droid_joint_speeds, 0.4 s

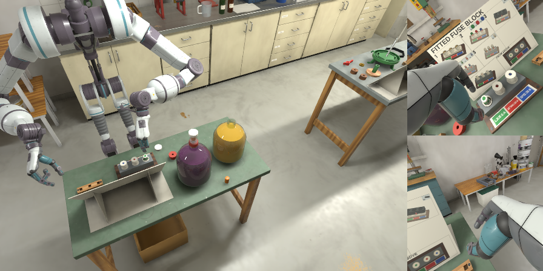R joints -9 47 -2 127 11 -51 96, 543 -345 165, 46 47 -75, 72 -70 0, 24, tips 21 27 153, 22 89 155, 8 54 93. L joints 39 46 -54 128 21 -77 53, 521 100 155, 0 -2 -100, -97 23 0, 29, tips 21 -24 153, 22 -92 155, 8 -54 93. Torso joints 549. Base. Camera 1442 -16 1185, -60 31 -74, 45 89 1

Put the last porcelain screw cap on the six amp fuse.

[0.00, 0.00, 0.00, 0.00, -0.01, 0.00, 0.00, 0.80, 0.000, 0.000, 0.000, 0.000, 0.000, 0.000, 0.000, 0.000, 0.000, -0.21, 0.39, 0.27, 0.26, 0.01, -0.17, 0.46, 0.76, 0.000, 0.000, 0.000, 0.000, 0.000, 0.000, 0.000, 0.000, 0.000, 0.001, 0.000, 0.000, 0.000]
